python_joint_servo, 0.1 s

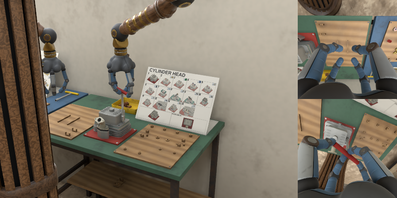R joints -4 79 -117 89 79 -63 -164, 503 195 230, 0 -1 -100, -13 -99 1, 103, tips 0 -61 178, 14 0 178, 0 61 178, -13 0 178. L joints 103 83 -137 122 54 -56 9, 309 525 189, 0 0 -100, -91 42 0, 46, tips 0 33 179, 33 0 179, 0 -33 179, -33 0 179. Torso joints 662. Base. Camera -441 -1088 807, 61 70 -36, 75 -66 0
right.servo_j([-0.070, 1.386, -2.046, 1.554, 1.373, -1.104, -2.870])
right.gripper.move(0.103)
right.move_thumb(0.000, -0.061, 0.178)
right.move_index(0.014, 0.000, 0.178)
right.move_middle(0.000, 0.061, 0.178)
right.move_ring(-0.013, 0.000, 0.178)
left.servo_j([1.791, 1.443, -2.396, 2.123, 0.939, -0.985, 0.156])
left.gripper.move(0.046)
left.move_thumb(0.000, 0.033, 0.179)
left.move_index(0.033, 0.000, 0.179)
left.move_middle(0.000, -0.033, 0.179)
left.move_ring(-0.033, 0.000, 0.179)
torso.move(0.662)
base.move(0.000, 0.000, 0.000)

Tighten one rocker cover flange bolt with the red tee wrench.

right.servo_j([-0.071, 1.380, -2.048, 1.547, 1.368, -1.100, -2.871])
right.gripper.move(0.088)
right.move_thumb(-0.001, -0.031, 0.169)
right.move_index(-0.020, 0.000, 0.152)
right.move_middle(0.001, 0.020, 0.164)
right.move_ring(0.021, 0.000, 0.153)
